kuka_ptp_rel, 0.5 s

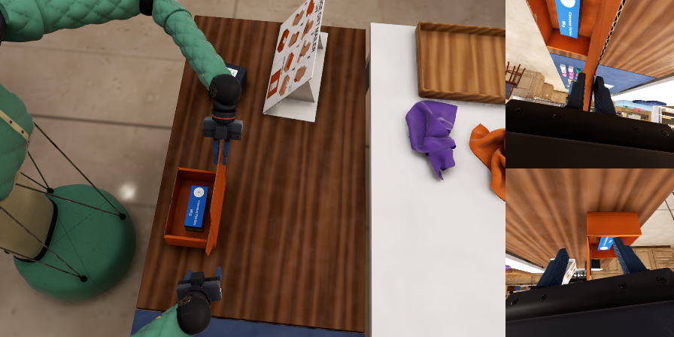R joints 60 61 -72 105 -73 62 -70, 726 -257 174, -3 63 -77, -98 -19 -12, 70. L joints 56 45 -61 109 -85 64 -38, 732 64 241, -2 -70 -71, 100 -1 -1, 15. Torso joints 739. Base. Camera 882 -521 1480, -4 42 -91, 99 10 0

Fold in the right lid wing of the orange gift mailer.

R: PTP_REL {A1 -0.48, A2 -0.62, A3 0.89, A4 -0.89, A5 0.30, A6 0.59, A7 0.90}
L: PTP_REL {A1 -0.09, A2 -0.28, A3 -0.12, A4 0.00, A5 -0.27, A6 -0.16, A7 0.07}
L: GRIP(0.0)
SET_base({forward 0.3, left 0.1, turn_left 0.03})
